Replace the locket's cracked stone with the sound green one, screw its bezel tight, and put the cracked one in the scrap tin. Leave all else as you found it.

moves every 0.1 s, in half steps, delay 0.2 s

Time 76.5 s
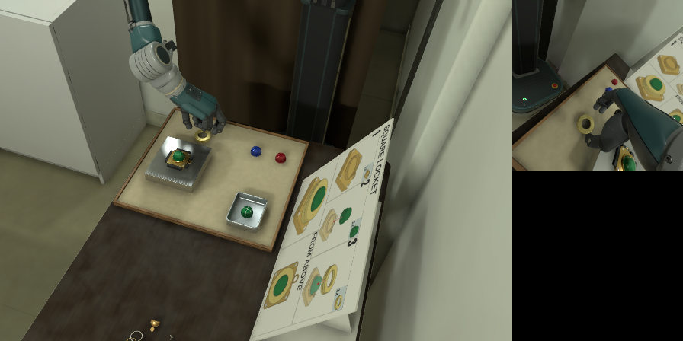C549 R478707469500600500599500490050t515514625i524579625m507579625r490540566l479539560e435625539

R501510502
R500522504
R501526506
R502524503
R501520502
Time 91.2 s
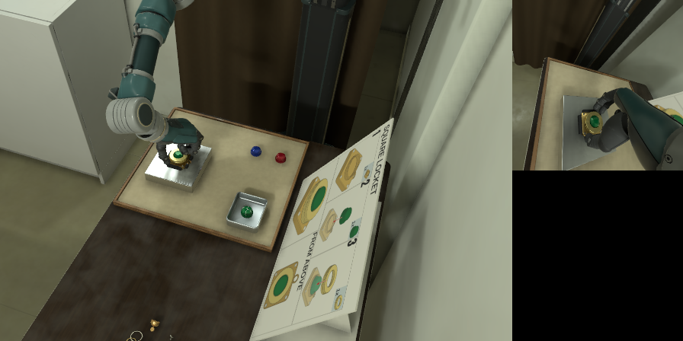C549 R466706443500600500577500564048t515515624i524578626m506578625r490540566l479539559e463626497

R502498503t500504500m500495500
Rt500501500m500499500
Rt500506499i500496499m500499499r500500499l500500499
R502498503500502500500t501511498i499494498m500497498r500500497l501500497
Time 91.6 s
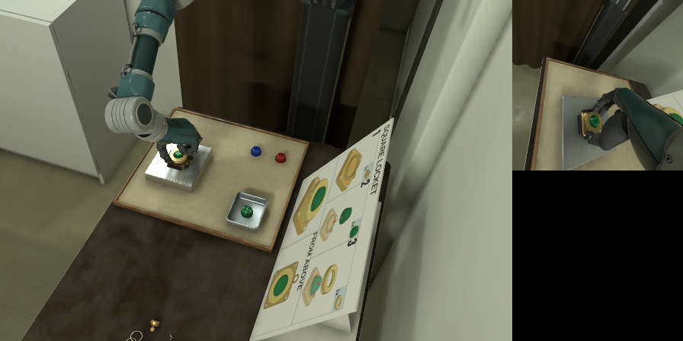C549 R466705443500600500578500563037t515520625i524572626m506572626r490540566l479539559e462626497

R502498503500514500500t501512497i499493498m500495498
R504498502500528500500t501513498i499492499m500494499r500500497l501501497e479498516
R504498502498546501500i499492499r500500497
R502498503498564501500t502514498l500500498
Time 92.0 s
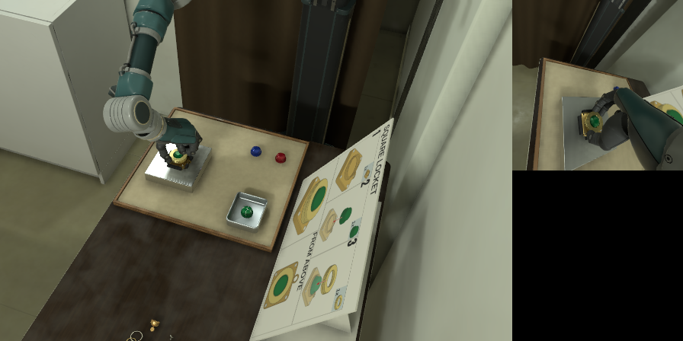C549 R466705443500600500582500557035t515521624i524571625m506571625r490540563l479539556e461626498

R502500503498584501500t503515497i499492498m500494498r500500497l500500498
R501500502498596501500t503514497l500500498e440512589
R499500503497602499500t503513497m500495498r500501497l500501498
R499500503497602499500l500501498
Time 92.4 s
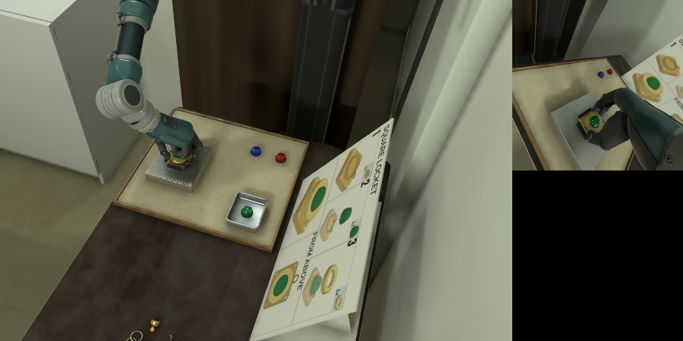C549 R466705443499600500600501508035t514521624i524571626m506571625r490540559l479540554e450628510

R499500503498596501500e459496583
R499500503498590501500t503514497m500493498r499501499l500501499
R500500504498580501500
R500500504498570501500
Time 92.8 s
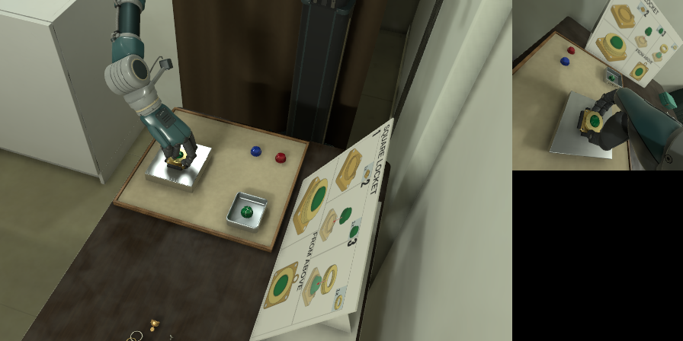C549 R465705443500600501580501440035t515522624i524572626m506572625r490541557l478541551e440628529

R502500503498562501500i498490498r500502499
R502500503498560501500
R502500503498562501500
R502500503499564503500
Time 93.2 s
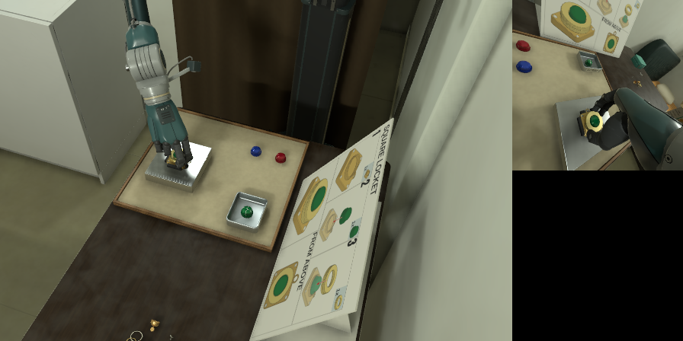C549 R465705444500600501541500409035t515522624i524572626m506572625r490542556l478542551e435625538

R502500503499566503500
R502502503499580503500
R502500503499596503500
R502500503499604503500
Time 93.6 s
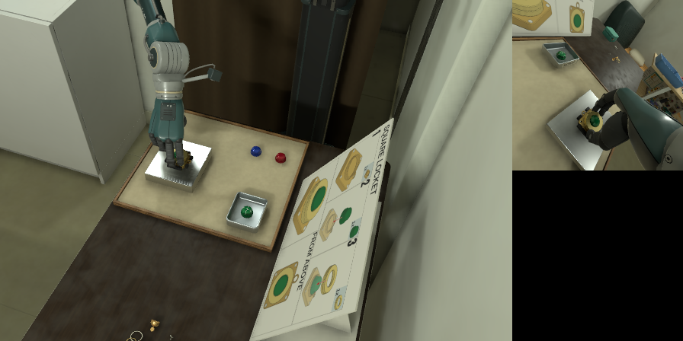C549 R465705444501600500501500400035t515522624i524572626m506572625r490543556l478542551e438632543

R504500502501604502500
R504500502502604503500e569554447
R505500504502604503500
R505500504502604503500
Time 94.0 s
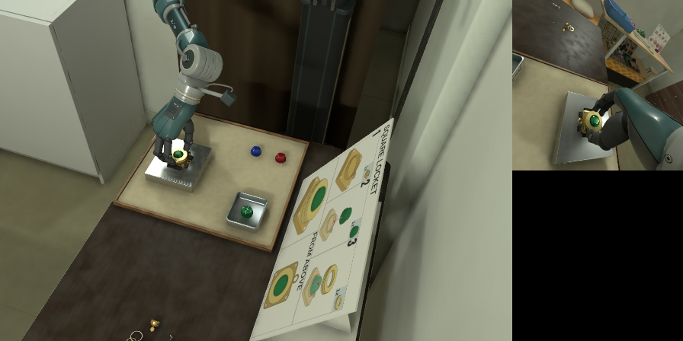C549 R465705444502600499427501432035t516522624i524572626m506571625r490543556l478542551e450646541

R505500504501602502500e579526428
R505500504502592503500
R505500504504576502500
R505500504503556501500
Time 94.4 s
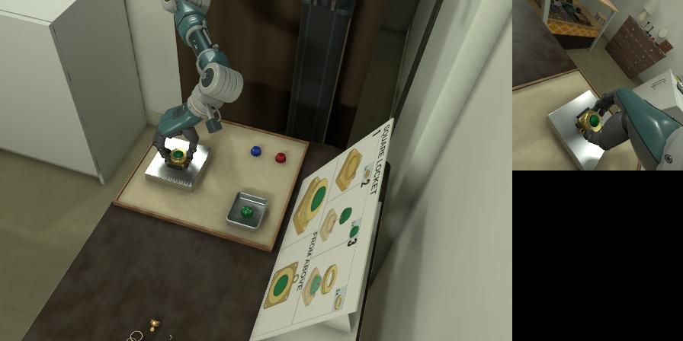C549 R465706444501600499400501491035t516522624i524572626m506571625r490543556l478542551e465654528

R505500504501538502500
R505500504501520502500t499514497m500495499
hold
hold
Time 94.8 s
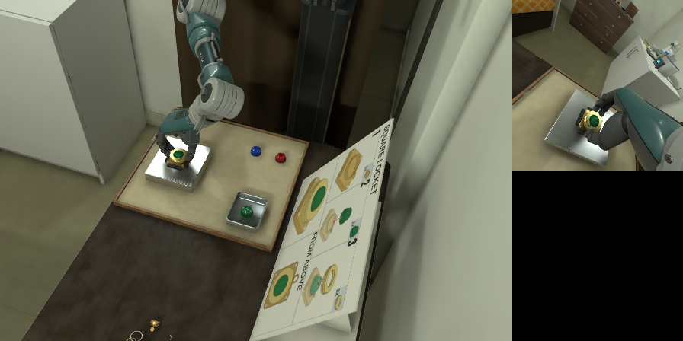C549 R465706444500600499407500537035t517522624i524572626m506571625r490543556l478542551e475655518

R502500503502502499500t499510498i499492499m500496499
Rt500503500i500497500m500499500
R504500502501502502500t501500500i500501500m500501500
R504500502501498502500t500499500i500502500m500501500
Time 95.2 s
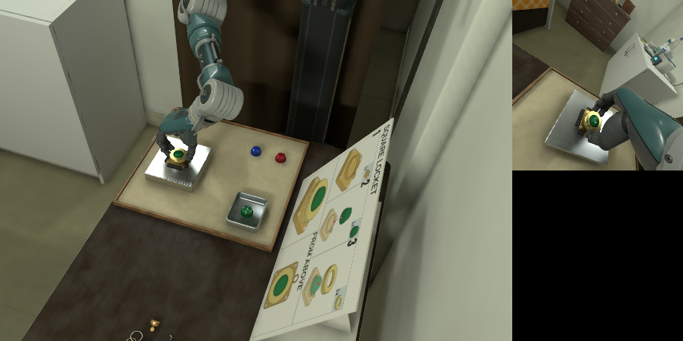C549 R465706444500600500408501539035t516521624i524572626m506571625r490543556l478542551e476655518

R504500502502486499500t500499500i499502500m500502500
R502500503502472499500t500498500i499502500m500503500
R501498502500454500500t499495500i500506500m500506500r500499501l500499501e462498531
R500498500500436500500m500506500r500499502l501498503
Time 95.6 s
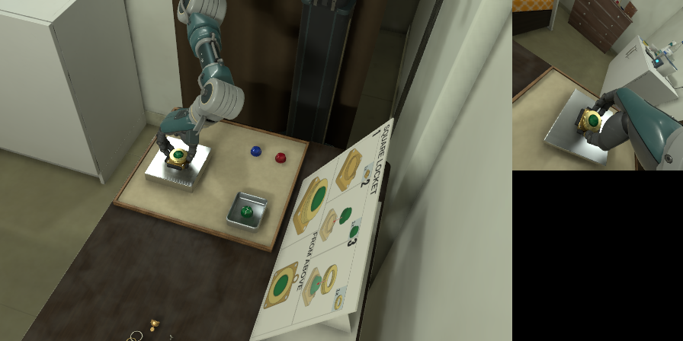C549 R466706445500600500406500533039t517519624i524574626m506573625r490543556l478542551e476655518

R500496500500418500500t498497500r500498506l501498505
R502496499500404500500i500500499r500499504e425478566
R500496500500398500500
R500498500501398497500r500500502l500500502
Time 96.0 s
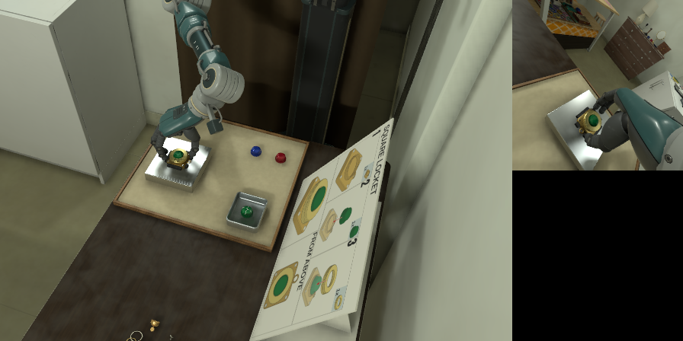C549 R465705445500600500402500482050t516515624i524580626m506579625r490541560l479539555e466654527

R503498501501398497500e426450556
R502496499499398498500r500500502l500500502
R501496497499398498500r500500502l500500502
R502498499501400497500r500500502
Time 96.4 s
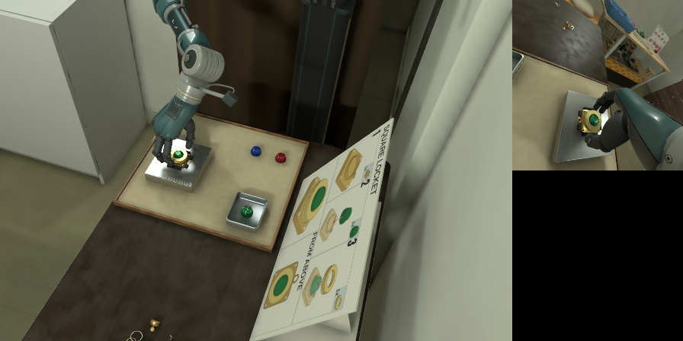C549 R465705445500600501441500419050t515514624i524579625m506579625r490541563l478539557e449646540

R500496500501412497500r500500502
R501496497499426498500e463432479
R501496497499434498500r500499501
R496496498499438498500
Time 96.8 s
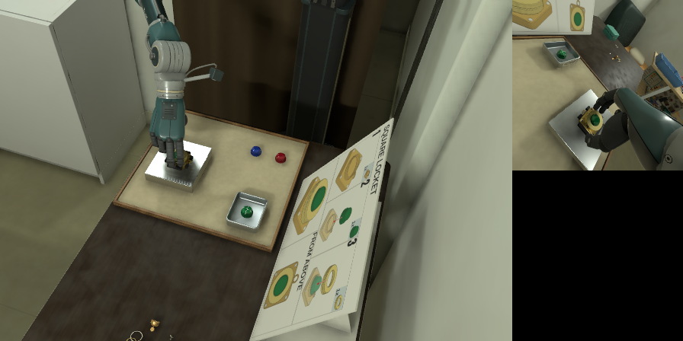C549 R465705445500600501507501400050t515514624i524579625m506579625r490541565l478539559e438633544

R499498498499440498500
R501496497500440500500
R503498498502434499500
R503496498501426497500
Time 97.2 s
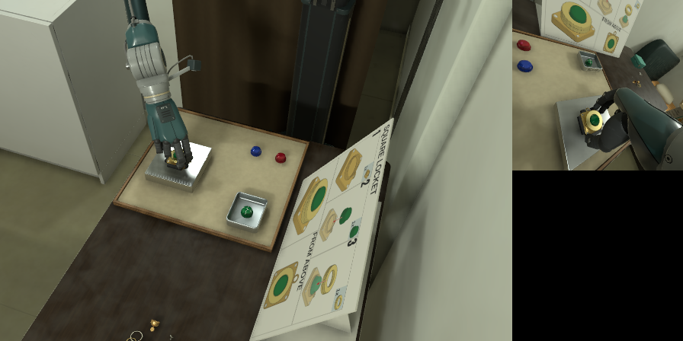C549 R465705444500600500550501414050t515514624i524579625m506579625r490540566l478539559e434623538

R506498499499418498500
R506498499500410500500
R504500500502402499500
R503500498502398499500
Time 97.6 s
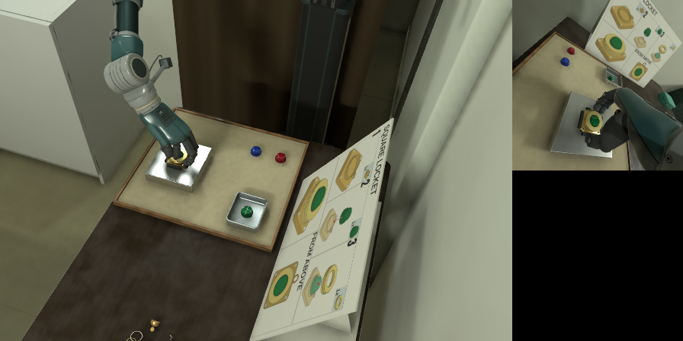C549 R465705444500600500589500454050t515514624i524579625m506579625r490540566l478539559e438626529

R504500500502400499500
R503498501501410502500
R504498502501424502500
R502498503502440503500
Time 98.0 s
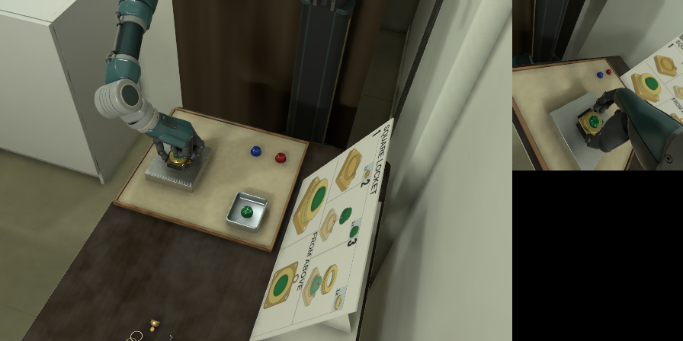C549 R466705443501600500599499517050t515514624i524579625m506579625r490540566l478539559e450627510

R501500502502456503500
R499500503501474502500
R501500502501486502500
hold
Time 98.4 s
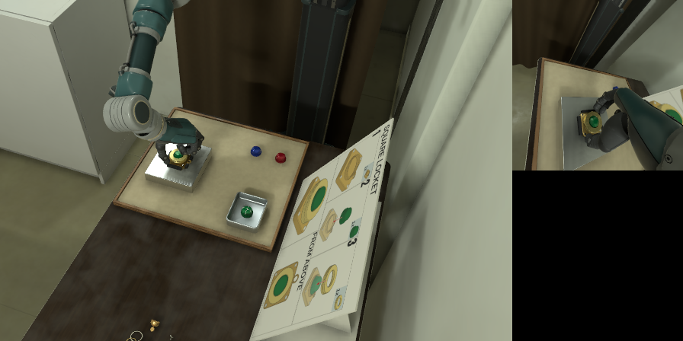C549 R466706443501600500579499561050t515514624i524579625m506579625r490540566l478539559e461625498

R504498502499498503500
hold
hold
R502498503500500500500
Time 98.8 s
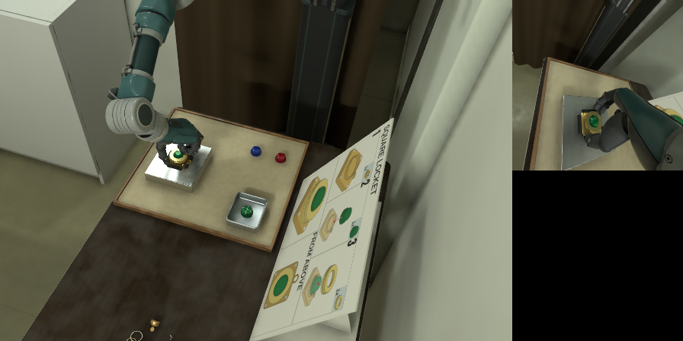C549 R466706443500600500577500564050t515514624i524579625m506579625r490540566l478539559e463625497

hold
Rt500503500i500498500m500497500
R503498501500502500500t500505500i500495500m500495500
R503498501500504500500t500505500m500495500
Rt500505500i500496500m500495500
Rt500504500i500496500m500495500
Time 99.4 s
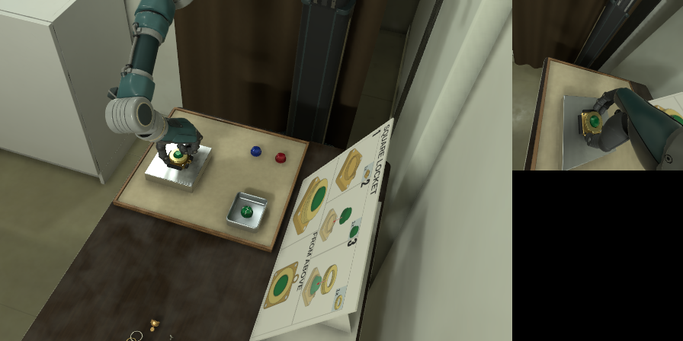C549 R466706443500600500577500564045t515517624i524577625m506576625r490540566l478539559e462625497

Rt500504500i500496500
Rt500504499i499499500m500498499
Rt501510498i499497499m500496498r500500498l501500498
R501498502500502500500t501514497i499495499m500494498r500500497
R503498501500514500500i500494499r500500497l501501497e492496502
R504498502500528500500t501514497i499492499m500492498r500500497
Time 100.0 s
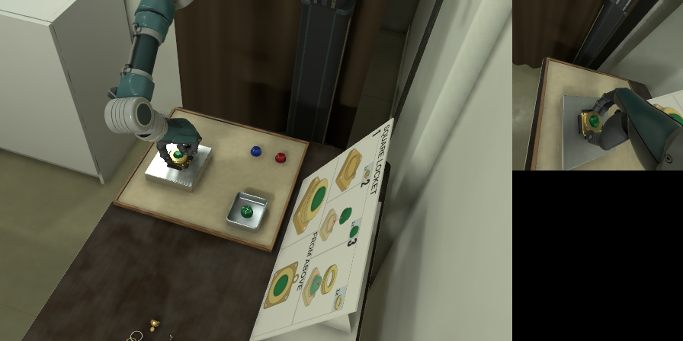C549 R466706443500600500578500563036t515521624i523573625m506572625r490540565l478539559e462625497

R502498503498546501500r500500497l501500498
R502498503498564501500i499493499r500500497l500500498
R502500503498584501500
R501500502498598501500r500501497l500500498e436508589
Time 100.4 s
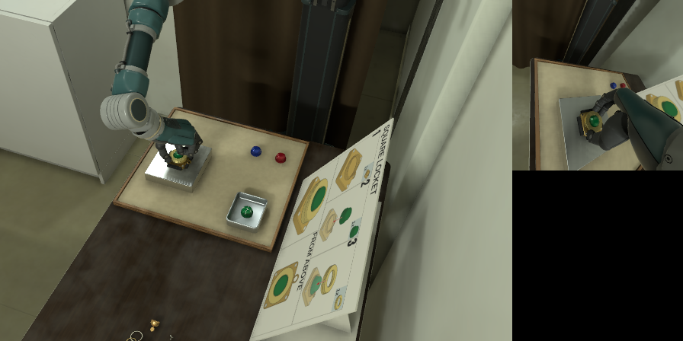C549 R466706443500600500589500546035t515522624i524572625m506571625r490540561l479540555e457625501

R499500503498602501500
R499500503498602501500t502514497r500501498l500501498
R499500503497596499500e457496582
R499500503497588499500t503514497r499501499
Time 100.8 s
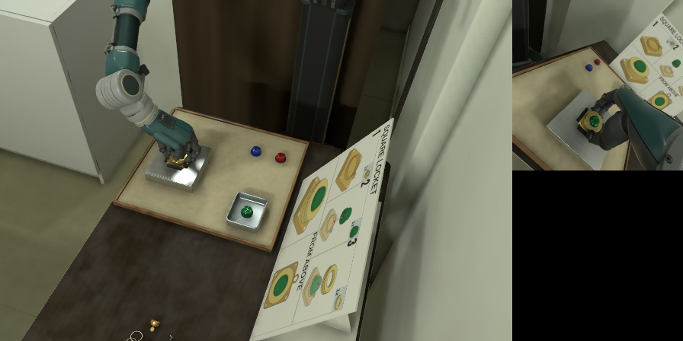C549 R465705443499600500598501480035t514522624i524572625m506571625r490541558l479540553e444627520

R499500503498578501500
R500500504498566501500r500501499l500501499
R502500503498558501500
R502500503499558503500
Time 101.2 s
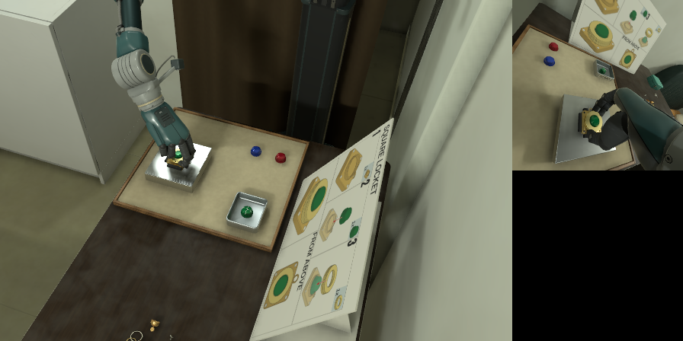C549 R465705443500600501566500425035t515522624i524573625m506571625r490541557l478541552e436625534

R502500503499558503500r499501499
R504500502500558500500
R504500502500560500500
R504500502499570503500
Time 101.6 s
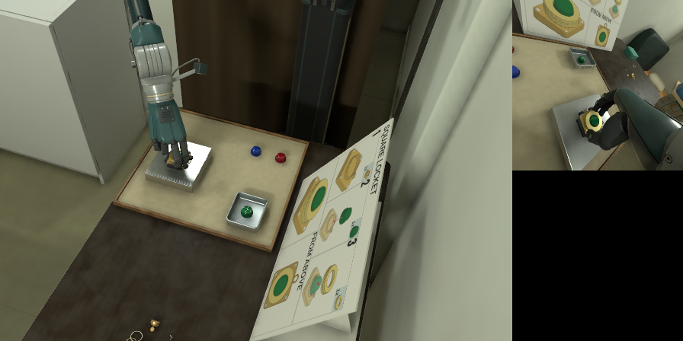C549 R465705444500600500528500404035t516522624i524573625m506571625r490542556l478542551e434624539

R504500502499588503500
R502500503499600503500
R504500502499604503500
R504500502499604503500t500513498e564558455
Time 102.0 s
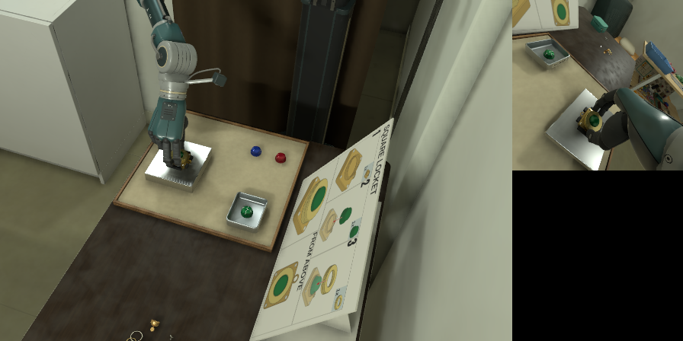C549 R465706444501600500476500403035t516522624i524573625m506571625r489543556l478542551e440635543

R503500501502604503500
R504500502502604503500
R504500502501604502500e578534431
R504500502501598502500
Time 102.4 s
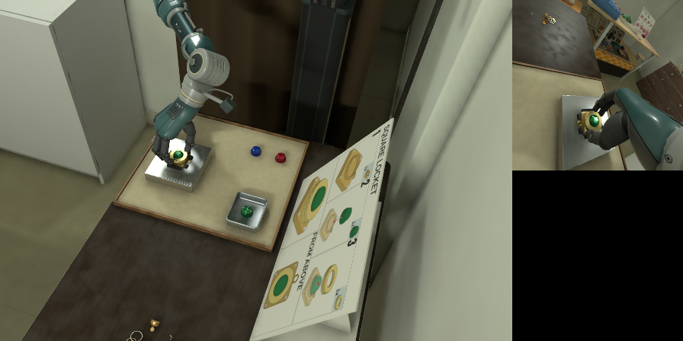C549 R465706444501600499415501447035t515522624i524573625m506571625r489543556l478542551e453647535

R504500502502586503500
R505500504502566503500
R505500504503546501500
R504500502503528501500
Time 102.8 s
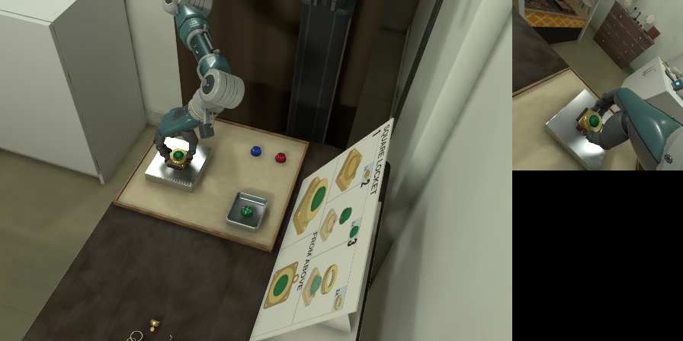C549 R465706444501600499401501515035t515521625i524572625m506571625r489543556l478542551e468653522

hold
R502500503500502500500
hold
hold
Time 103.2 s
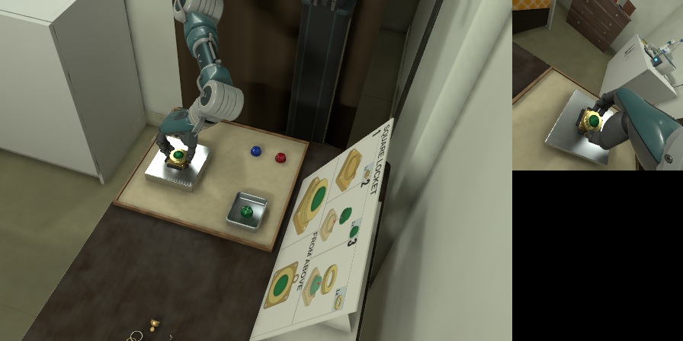C549 R465706444500600500407500538035t515521625i524572625m506571625r489543556l478542551e474653517

R504500502501500502500t501507498i500497499m500497499
R504500502501502502500t499500500i500500501m500500501
R502500503500502500500t500499500i500501500m500501500
R501500502500498500500t500499500i500501500m500502500
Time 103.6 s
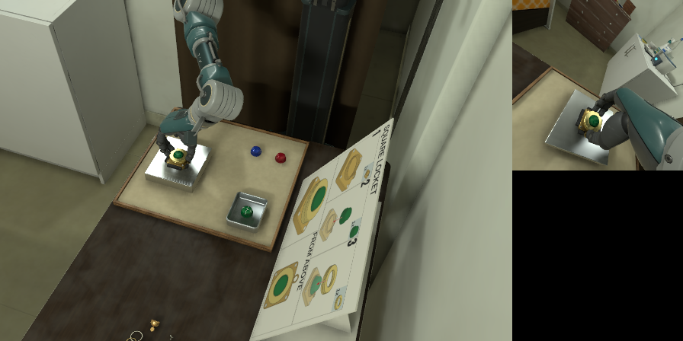C549 R465706444500600500408500538035t515521625i524572625m507571625r489543556l478542551e474654517

R503500501500488500500t500498500i500502499m500502499
R503498501500474500500t500498500i500503500m500503500e477496516
R501496502500452500500t500495500i500506500m500506500r500499504l500499503
R500496500500434500500i500504500r500499503
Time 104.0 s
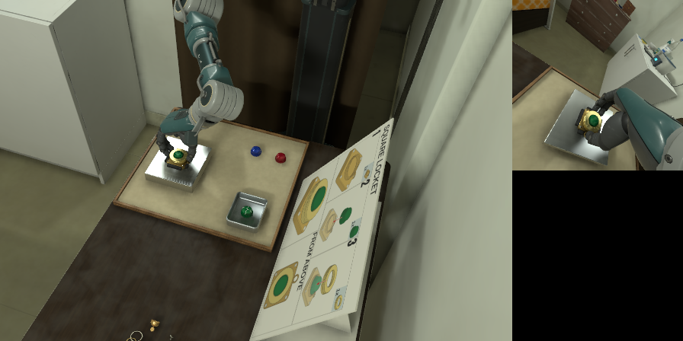C549 R465706444500600500407500536040t516519625i524574625m507573625r489543556l478542551e473654517

R500498500500418500500r500498506l501498506
R500496500500406500500r500499504l500499503e426474560
R500496500502398499500l500500503
R502496499501398497500r500500502l500500502
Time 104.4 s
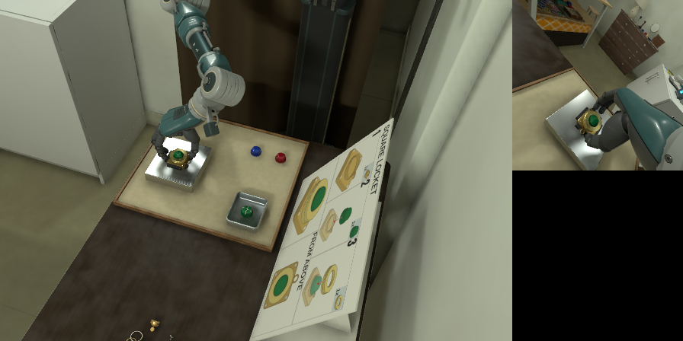C549 R465706444500600500400500491049t515514625i524579625m507579625r490541560l478540555e463652526

R502496499501398497500e430450556
R502496499499398498500r500500502l501500501
R502498499499398498500r500500502l501500501
R502498499499400498500e448432513
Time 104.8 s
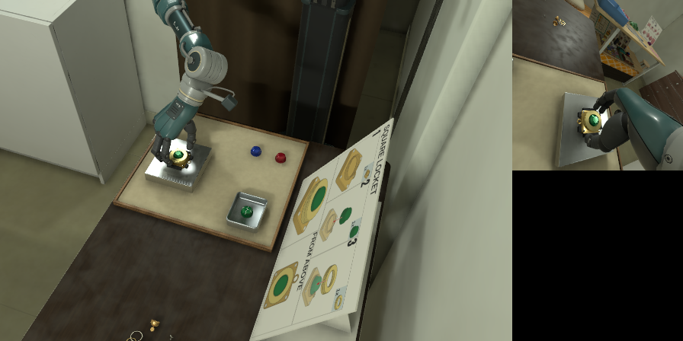C549 R465705444500600501434501425050t515514625i524579625m507579625r490540564l478540558e448644539

R499496498499412498500r500500501l500499501
R498494497499428498500
R501496497501436497500e476442470
R501496497501440497500
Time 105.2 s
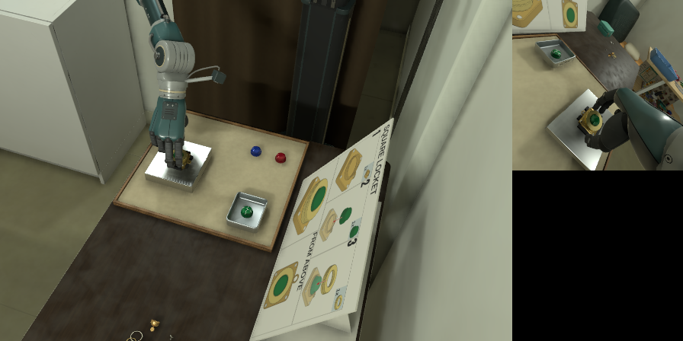C549 R465705444499600501500501400050t515514625i524579625m507579625r490540565l478540559e437630542

R498496497499444498500l501500500
R501498497500446500500
R503498498500442500500
R504498500500430500500e527540478
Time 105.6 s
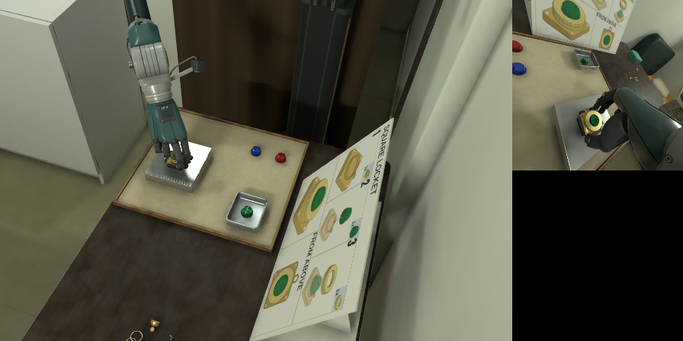C549 R465705444500600501544501410050t515514625i524579625m507579625r490540566l478539560e433621536

R504498500501420497500
R505500502502410499500
R503498498500402500500
R504500500502398499500
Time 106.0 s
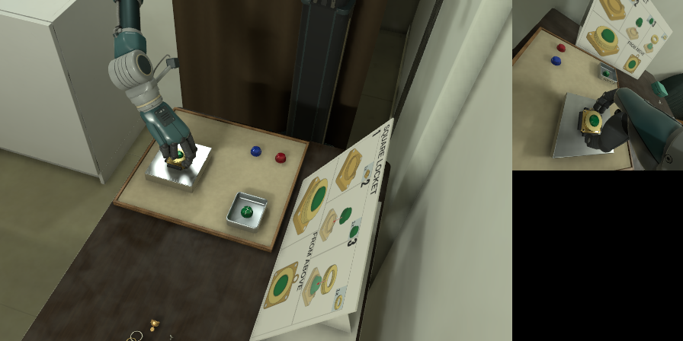C549 R465705444500600500582500442050t515514625i524579625m507579625r490540566l479539560e438626530

R504498500502398499500
R504498500501406502500
R503498501501418502500
R501498502502436503500
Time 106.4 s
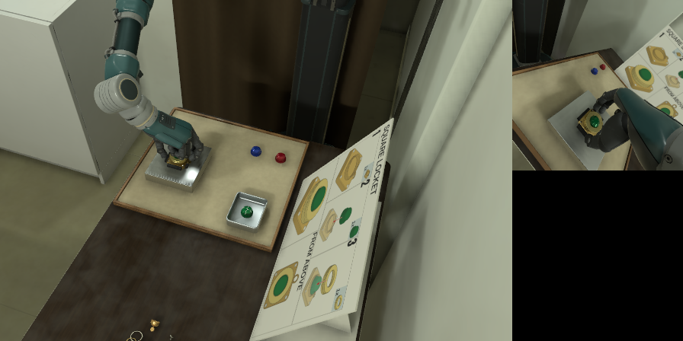C549 R466705443501600500599499512050t515514625i524579625m507579625r490540566l479539560e449627512

R499498503502452503500
R499500503502468503500
R501500502501482502500
R503498501499492503500
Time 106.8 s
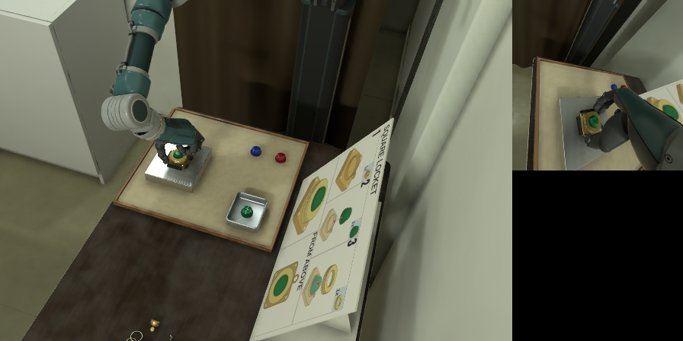C549 R466706443501600500582499557050t515514625i524579625m507579625r490540566l479539560e461626499

hold
R502498503
hold
hold
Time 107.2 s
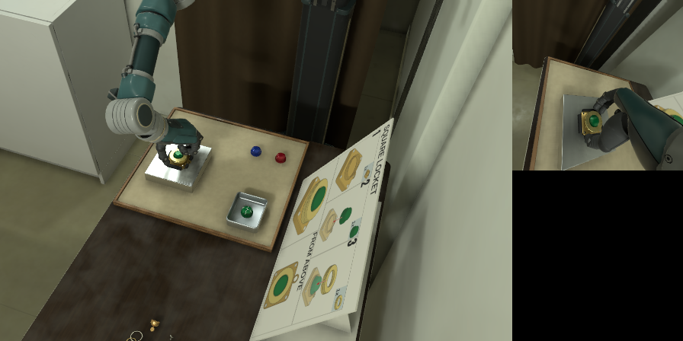C549 R466706443500600500577500564050t515514625i524579625m507579625r490540566l479539560e463625497

R504498502500502500500t500501500i500499500m500499500
R504498502500504500500t500505500i500495500m500495500
hold
R501496502t499505500i500495500m500495500
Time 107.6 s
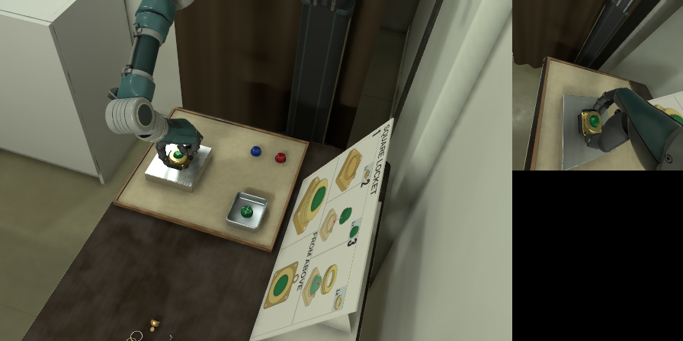C549 R466706443500600500577500563049t516514625i524579625m507578625r490540566l479539560e463625497

Rt499504500i500495500m500495500
Rt500504500
R504498502t500501500i499500500m500499500
R504498502500502500500t501506499i499498500m500497499r500500499l500500499
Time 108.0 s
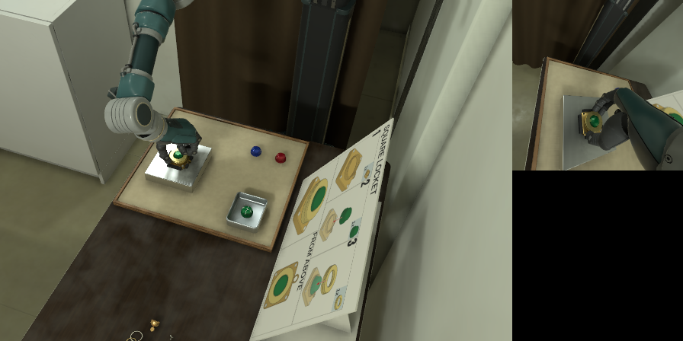C549 R466706443500600500578500563038t515519625i524573625m507573626r490540566l479539560e462625497

R502498503500514500500t501512498i499495499m499494498r500500497l500500497
R502498503500528500500t501514497i499493499m499493498l501500497e478500515
R502498503500546500500r500500497
R501498502498562501500t502515497i499492499m500491498r500500497l501501498
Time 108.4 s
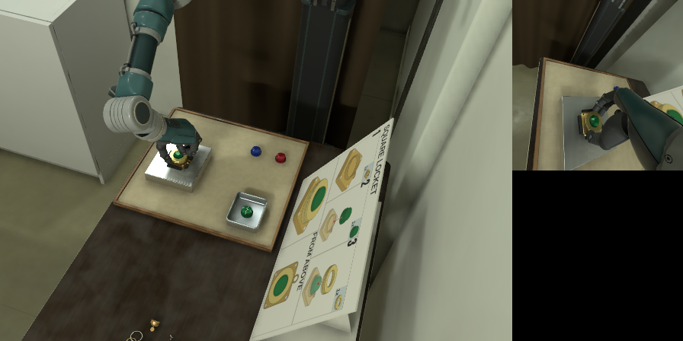C549 R466706443500600500582500557036t515521624i524572625m506572626r490540564l479539558e461625498

R501500502498580501500l500500498
R501500502498594501500i499492498r500500497l500500498e436510587
R501500502498600501500l500500498
R499500503498600501500r500501497l500501498
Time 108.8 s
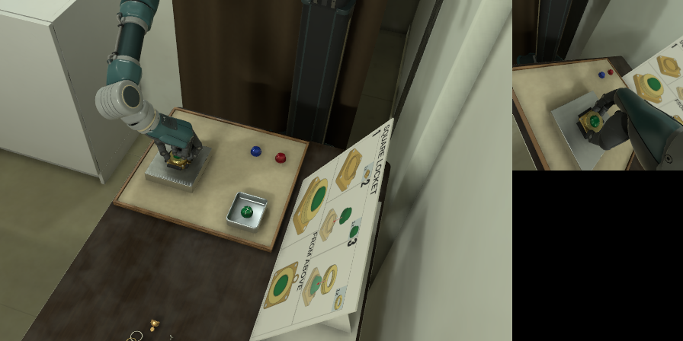C549 R465706443500600500599500510035t515521624i524572626m506572626r490540561l479539555e451627509

R499498503497596499500
R499500503497592502500e462486572
R499500503498582501500t501514497r500501499l500501498
R499498503498570501500
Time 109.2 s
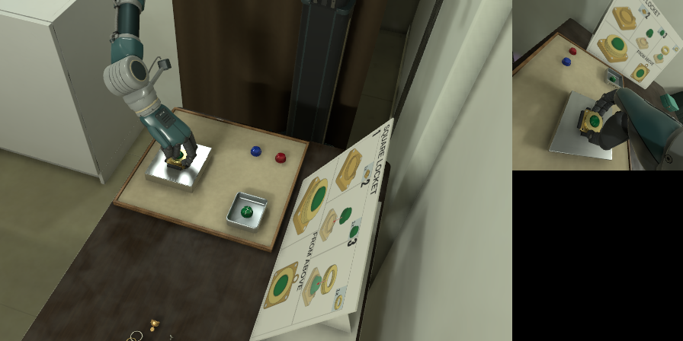C549 R465705444500600501581500442035t515522624i524572625m506572626r490541558l478540553e440628529

R501500502498564501500e490498531
R501500502498562501500r500501499l500501500e504522535
R502500503498564501500
R502500503498564501500
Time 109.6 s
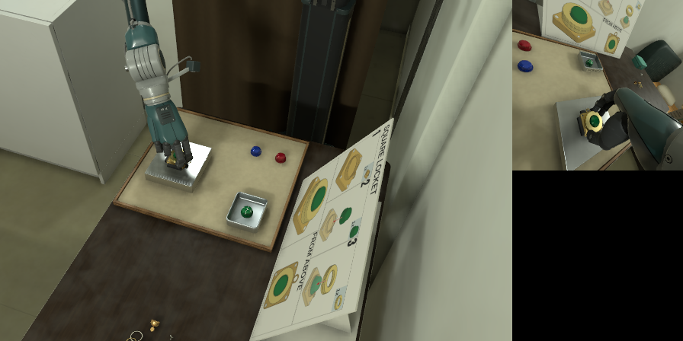C549 R465705444500600501542500409035t515522624i524572625m506572626r490542557l478541551e435625537

R502500503501572502500
R501500502501584502500
R501500502499594503500
R502500503499598503500
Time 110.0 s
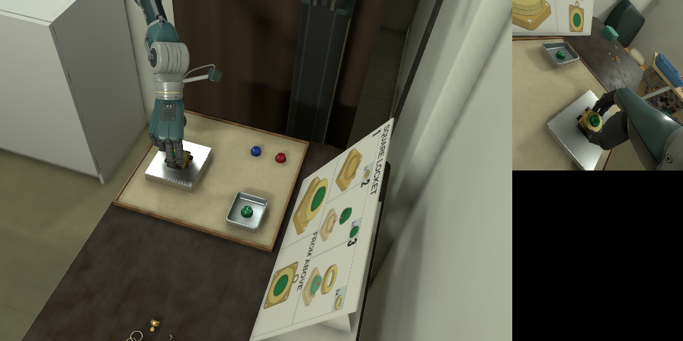C549 R465705444501600501492501400035t514522624i524572625m506572626r490543556l478542551e438633544

R504500502499600503500e561558466
R504500502499602503500
R504500502501602502500
R504500502501600502500e574534433
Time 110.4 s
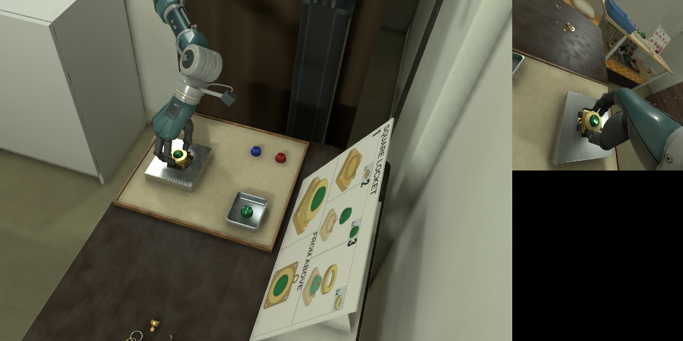C549 R465705444501600499428500431035t514521624i524572625m506571626r490543556l478542551e450647541

R505502502501594502500
R505502502501582502500t501510498i499494499m500495498
R504500502501566502500
R504500502501546502500
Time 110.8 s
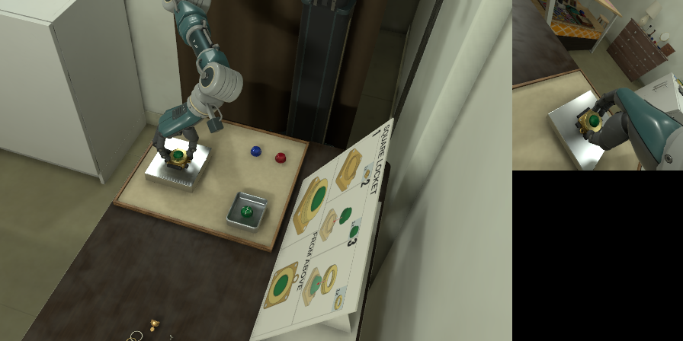C549 R465706444501600499400501495035t515521624i524572625m506570626r490543556l478542551e465655528

R504500502501528502500i499495499
hold
Rt500513498i499494499
Rt500514498i499493499m500494498
